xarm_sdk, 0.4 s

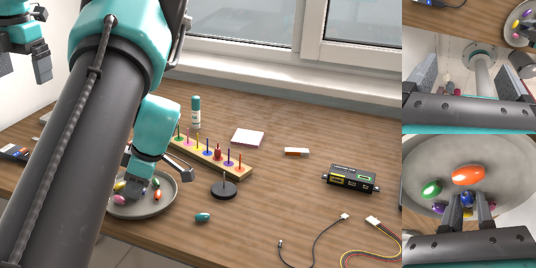R 650 65 23, -11 33 -94, -95 -30 0, 24. L 618 279 277, 0 0 -100, 0 -100 0, 94. Camera 28 -360 584, 80 34 -50, 39 -92 -1
right.set_servo_cartesian([649.7, 64.9, 22.8, 179.9, 20.0, -72.3])
right.set_gripper_position(221)
left.set_servo_cartesian([617.7, 278.9, 276.9, 179.9, 0.0, 0.0])
left.set_gripper_position(850)

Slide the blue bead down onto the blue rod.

right.set_servo_cartesian([649.7, 64.7, 22.6, 179.9, 20.0, -72.3])
right.set_gripper_position(182)
left.set_servo_cartesian([617.8, 278.8, 276.9, 179.9, 0.0, 0.0])
